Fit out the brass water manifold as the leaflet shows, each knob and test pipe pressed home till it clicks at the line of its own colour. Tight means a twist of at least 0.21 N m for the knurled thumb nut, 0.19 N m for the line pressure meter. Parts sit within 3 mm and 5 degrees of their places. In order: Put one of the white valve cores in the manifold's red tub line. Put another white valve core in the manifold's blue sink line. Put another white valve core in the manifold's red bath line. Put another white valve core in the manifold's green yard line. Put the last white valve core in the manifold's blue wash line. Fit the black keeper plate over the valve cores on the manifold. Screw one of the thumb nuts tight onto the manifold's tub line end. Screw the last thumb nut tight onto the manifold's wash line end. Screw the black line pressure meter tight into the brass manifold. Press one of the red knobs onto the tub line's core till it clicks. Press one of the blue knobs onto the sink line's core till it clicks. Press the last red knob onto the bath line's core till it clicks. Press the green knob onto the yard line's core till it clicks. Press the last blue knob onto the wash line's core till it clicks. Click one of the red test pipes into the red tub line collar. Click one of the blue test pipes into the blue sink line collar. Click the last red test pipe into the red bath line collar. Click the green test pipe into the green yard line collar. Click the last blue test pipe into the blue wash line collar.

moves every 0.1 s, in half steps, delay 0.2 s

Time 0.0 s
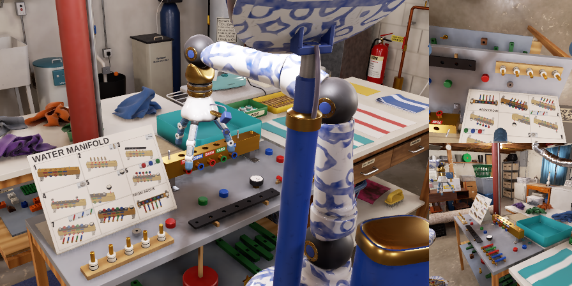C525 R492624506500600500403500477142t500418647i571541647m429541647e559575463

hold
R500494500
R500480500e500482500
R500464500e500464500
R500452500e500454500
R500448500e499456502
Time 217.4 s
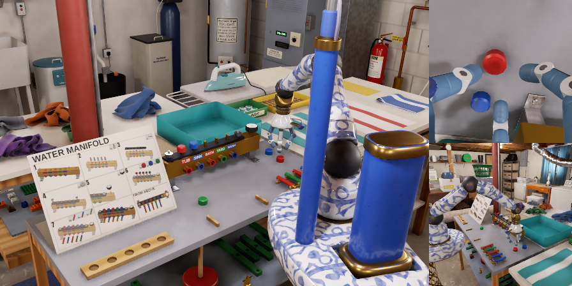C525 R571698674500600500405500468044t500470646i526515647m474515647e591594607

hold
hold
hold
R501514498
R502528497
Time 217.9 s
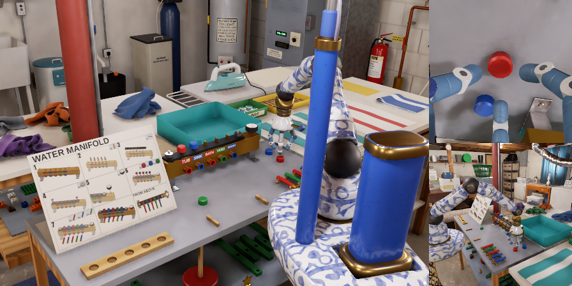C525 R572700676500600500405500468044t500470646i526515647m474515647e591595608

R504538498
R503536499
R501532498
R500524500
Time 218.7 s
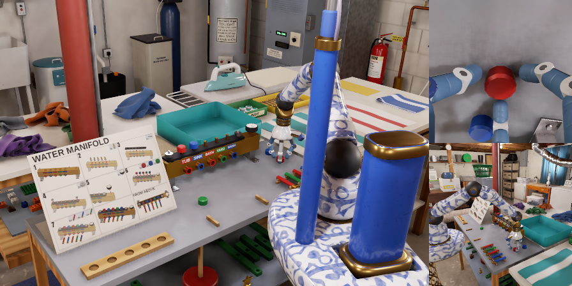C525 R573711675500600500405500468044t500470646i526515647m474515647e591600612

Rt500504501i495497500m505497500
hold
Rt500505500i495497500
Rt500506500i495497500m505497500
Rt500506500i495497500m505497500
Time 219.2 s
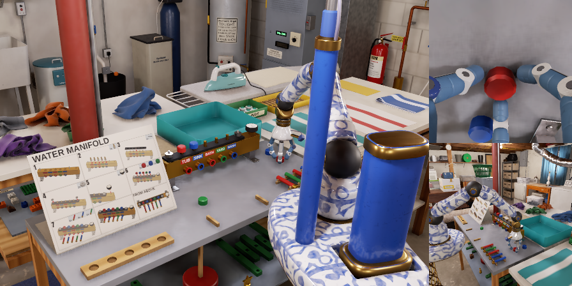C525 R573711675500600500405500468040t500472647i524514647m476514647e590600612

Rt500503500i495497500m505497500
Rt500508496i490494495m510494495
Rt500516492i480488488m519489488
Rt500522488i473484481m527484482
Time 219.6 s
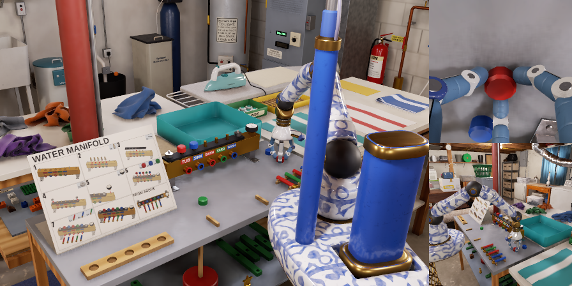C525 R573711675500600500405500468030t500477648i520512648m480512647e591600612

Rt500521489m526485483
R501490498i474485483
R499474497m526486484
R489462484
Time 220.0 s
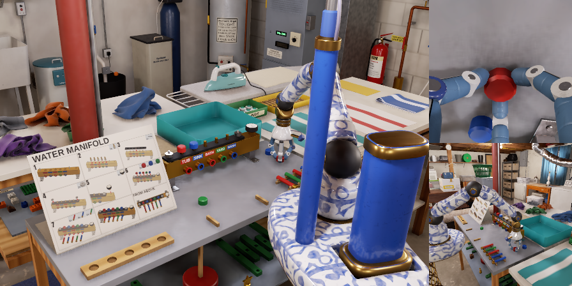C525 R573711675500600500405500468027t500478646i519510646m481510646e590600612

R473456464
R455450445497500501500
R441440433497502501500
R426432434498504499500
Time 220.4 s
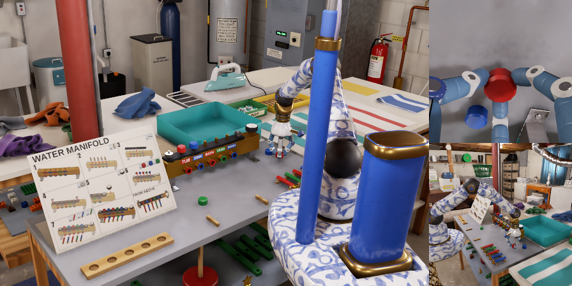C525 R570704672500600501405500468027t500479646i519510646m481510646e590594608

R414424442498508499500
R401424455498510499500
R392426468497512501500
R384434477497512501500
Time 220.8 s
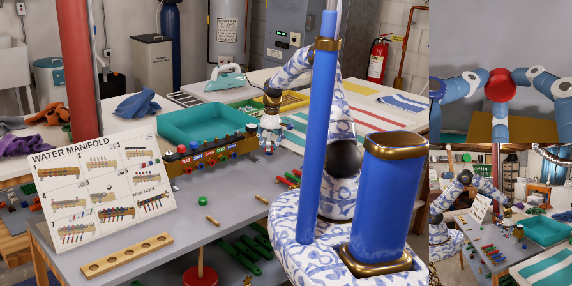C525 R555690659500600501404500471027t500479646i519510646m481510646e584583596

R377444480499512502500
R376456482500512500500
R380468483500510500500
R389478481499508502500
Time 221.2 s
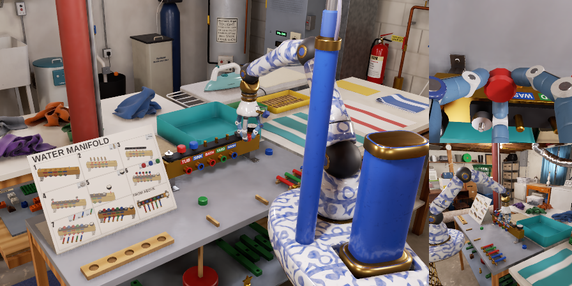C525 R534677653500600500402500478027t500479646i519511646m481510646e574581592

R399484483499506502500
R414486485
R427490488
R444498490
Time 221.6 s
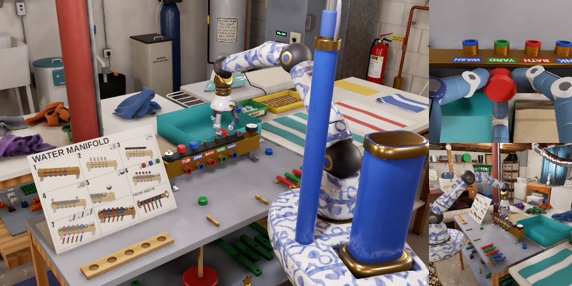C525 R507671649500600499401500486027t500479646i519511646m481510646e561587593

R462506492
R480508494
R492504497
hold
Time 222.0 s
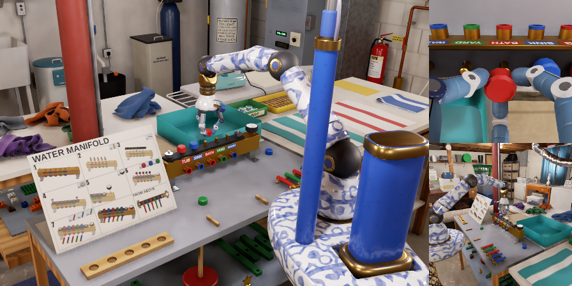C525 R495670647500600499401500486027t500479646i519511646m481510646e554592593

R502500501
hold
R499500502499500497500
R498502503495500492500
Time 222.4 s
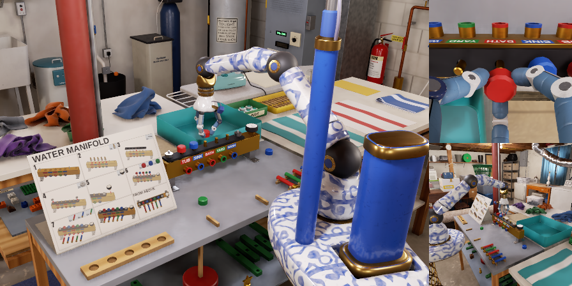C525 R494671647500600499401500486027t500479646i519511646m481510646e553593594

R498506503494500491500i474486484m526487485
R499510502
R500510500
R501510498
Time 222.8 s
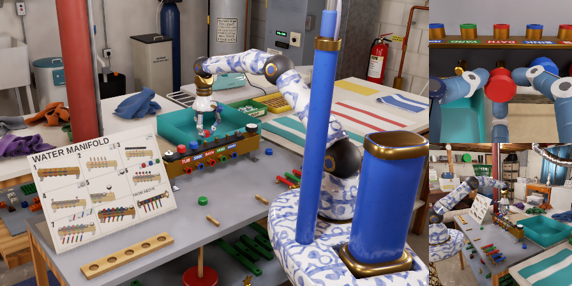C525 R494671647503600497401503486027t500479646i518511646m481510646e551596595

R500512500
R500512500
R500510500
R500510500
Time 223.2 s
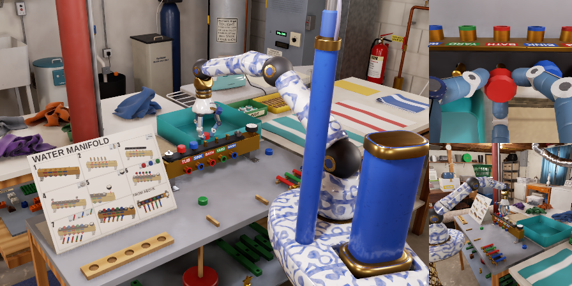C525 R494674647504600496401504486027t500479646i518511646m481511646e550597595

R500512500
R500512500
R500512500
R500512500
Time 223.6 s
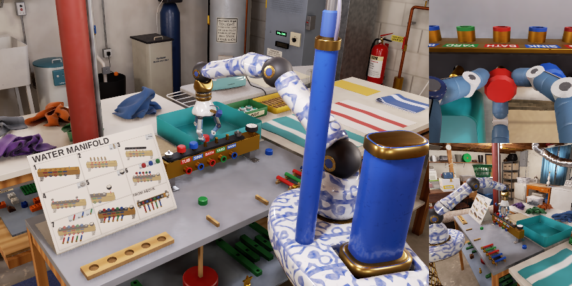C525 R494676647504600496401504486027t500479646i518511646m481511646e550598596

R502516501
R502512501
R502510501
R499512502
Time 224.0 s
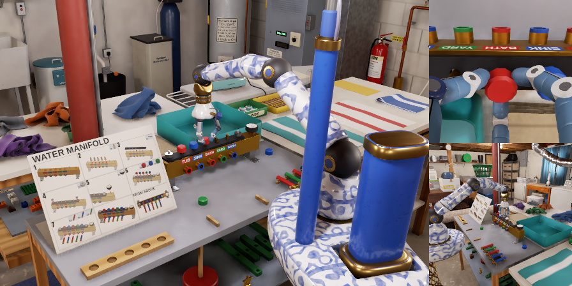C525 R493678647504600496401504486026t500479645i519511646m482511646e550599596

R499516502
R499520502
R501522503
R501526503m525486485
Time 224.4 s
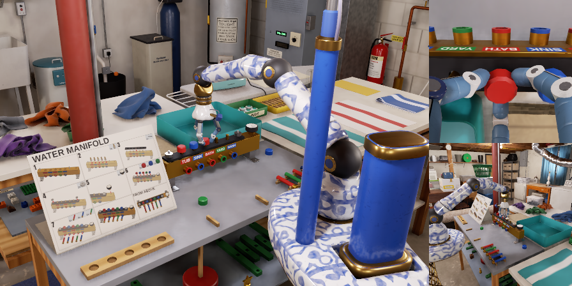C525 R494680647504600496401503486026t500479645i518510646m482511645e550599596

R501528503
R499502502
hold
R499502502
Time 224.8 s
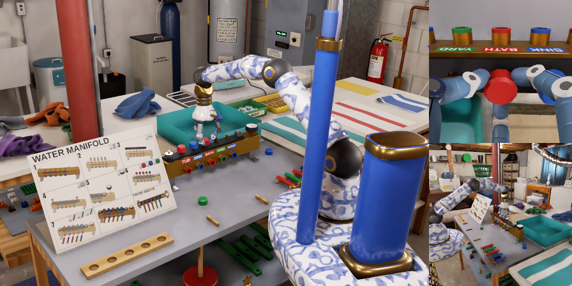C525 R494680647504600497401503486025t500480645i519509645m482511645e550599597

hold
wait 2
R499496502
R499492502
hold
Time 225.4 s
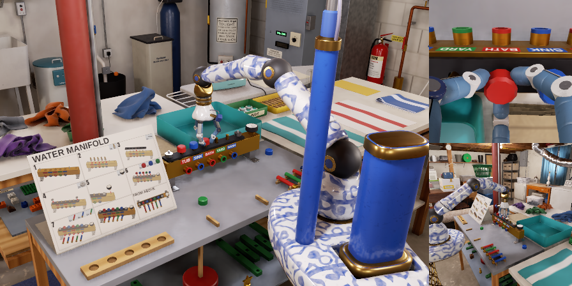C525 R494680647504600496401504486025t500479645i519509646m482511645e550599596

hold
R500500500
hold
R500498500
hold
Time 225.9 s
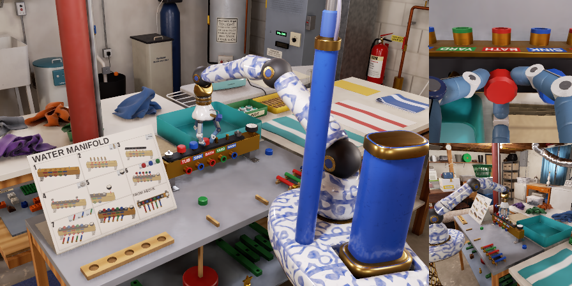C525 R494680647504600496401504486026t500479645i519509646m482511645e550599596

R500500500
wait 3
Rt500514494i481490490m517489491
Rt500504499i494497498m505497498
Rt500499500i501500500m500501500
Rt500499500i501501500m499501500
Rt500499500i501501500m499501500
Rt500498500i501501500m498501500
Rt500494500i505504500m495503500
Rt500493500i505505500m494503500
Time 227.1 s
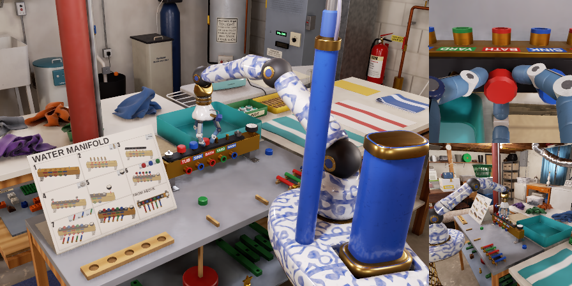C525 R494680647504600496401504486031t500477646i522510646m480512646e550599596

Rt500496500m495502501
Rt500498500
R500494500i500501500
R500478500
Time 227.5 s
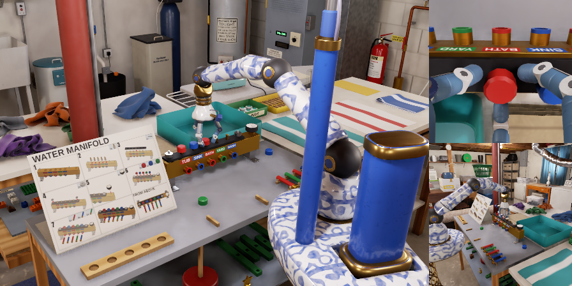C525 R494680647504600496401504486043t500470646i526514646m475515646e550599596

R499460497
R500448488
R501448469
R502462437
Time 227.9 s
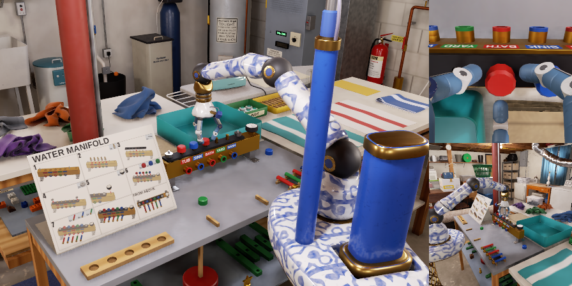C525 R493677647504600496401504486044t500470646i526515646m474515647e550598596

R503484407
R503512392502500501500
R502534387502500504500
R501556391502500504500
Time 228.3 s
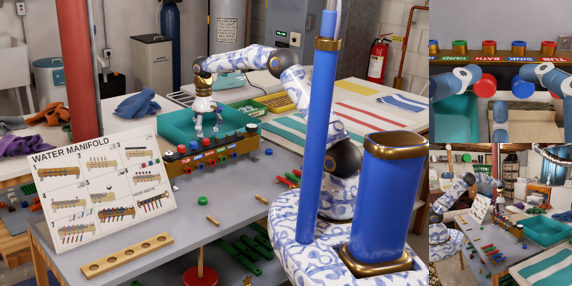C525 R494668638504600497401503486044t500470646i526515646m474515647e554588588

R501568403501500503500
R498572415501498503500
R498570425
R500562433501500503500
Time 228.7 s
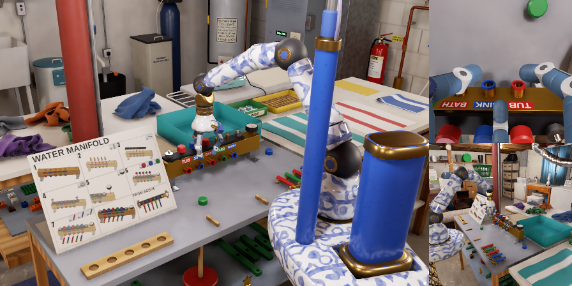C525 R493679613502600499401501486044t500470646i526516646m474515647e556579578

R498554440
R499544447
R499536457
R500532471500500500500
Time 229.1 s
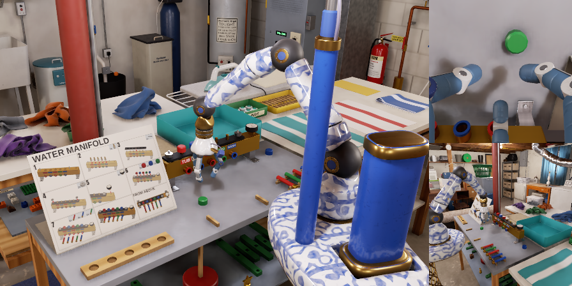C525 R493693598500600500401500486044t500470646i526516646m474515647e552580575

R501526484
R500516496
R501504498
hold
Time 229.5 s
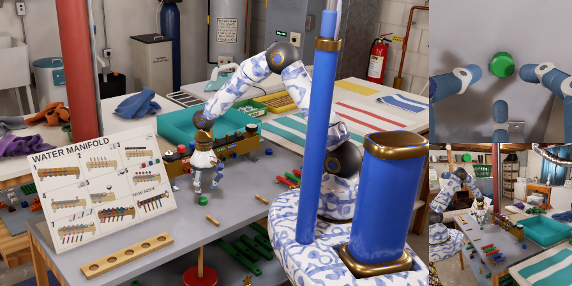C525 R492699591500600500401500486044t500470646i526516646m474515647e549581574

hold
R497514501
R497528501
R498538499
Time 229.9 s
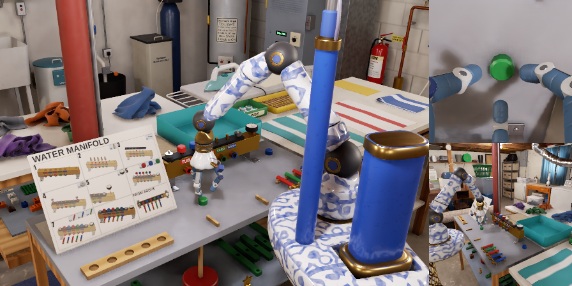C525 R493700591500600500401500486044t500470646i526516646m474515647e549581574

R498536499
R498532499
R500524500
R500514500
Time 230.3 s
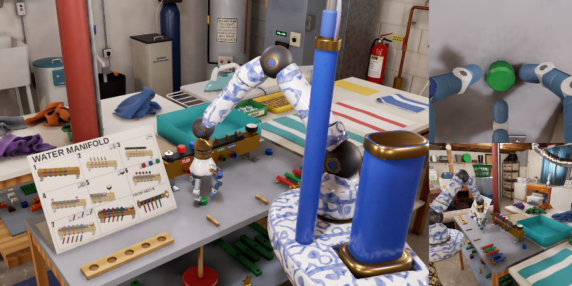C525 R492706591500600500401500485044t500470646i526516646m474515647e545585576

hold
hold
hold
Rt500504500i496497500m504497500
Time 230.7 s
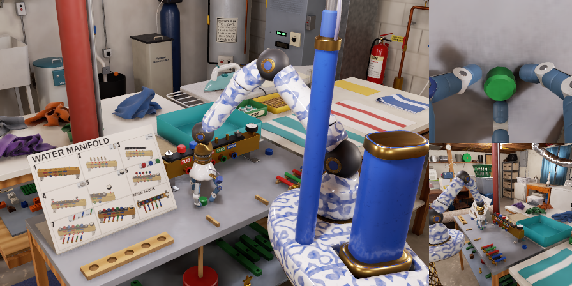C525 R492711591500600500401500486044t500470646i526516646m474515647e543587576

hold
Rt500504500i496498500m505497500
Rt500504500i496498500m505498500
Rt500504500i496498500m505498500
Rt500504500i496498500m505497500
